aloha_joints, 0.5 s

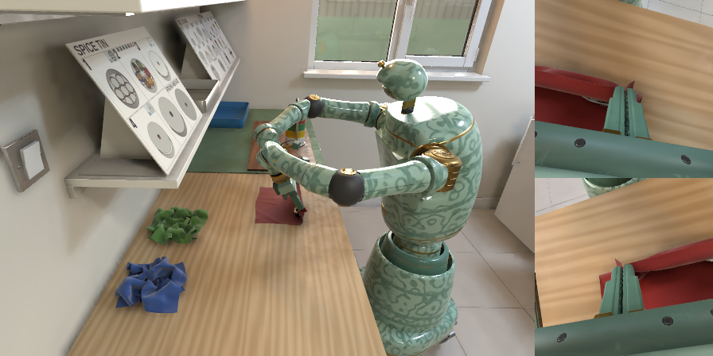R joints 117 5 -108 64 -89 121 -164, 513 -24 63, -55 0 -83, 4 100 -2, 2. L joints 111 29 -95 85 162 -127 103, 507 145 59, -48 -2 -88, -2 100 -1, 2. Torso joints 153. Base. Camera 615 1111 676, 0 -88 -47, -100 -1 2
[1.933, 0.511, -1.655, 1.477, 2.832, -2.223, 1.799, 0.02, 2.041, 0.096, -1.884, 1.120, -1.547, 2.112, -2.859, 0.02, 0.153, 0.000, 0.000, 0.000]

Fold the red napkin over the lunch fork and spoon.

[1.909, 0.482, -1.650, 1.394, 2.803, -2.236, 1.752, 0.04, 2.009, 0.027, -1.945, 0.947, -1.559, 2.178, -2.944, 0.00, 0.153, 0.000, 0.000, 0.000]
